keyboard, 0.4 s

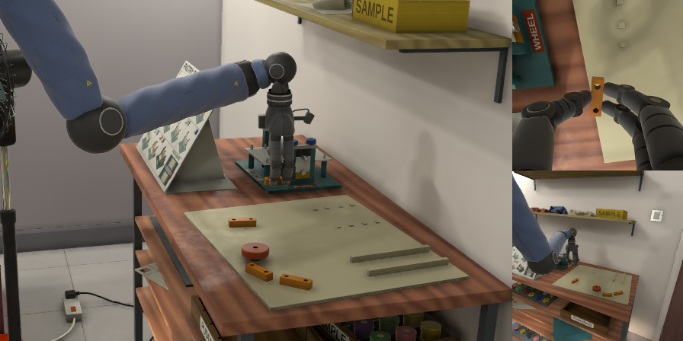R 75 620 1924, 3 100 1, 17 0 -99, 13, tips 0 -20 177, 15 16 178, -15 16 178. Base. Camera 1464, 1 30 95, 100 -4 0

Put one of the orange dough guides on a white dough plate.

> a13 r25 w90 q4 x13
